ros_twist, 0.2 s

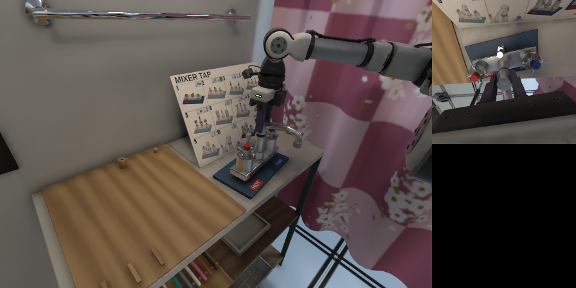R 634 -90 161, 0 0 -100, 31 -95 0, 28. Base. Camera 232 351 451, 70 -49 -53, -54 -84 5

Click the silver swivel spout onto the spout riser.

twist: {linear: {x: 0.000, y: 0.000, z: 0.000}, angular: {x: 0.00, y: 0.00, z: 0.00}}
gripper: {position: 0.000}
cmd_vel: {linear: {x: 0.000, y: 0.000}, angular: {z: 0.00}}
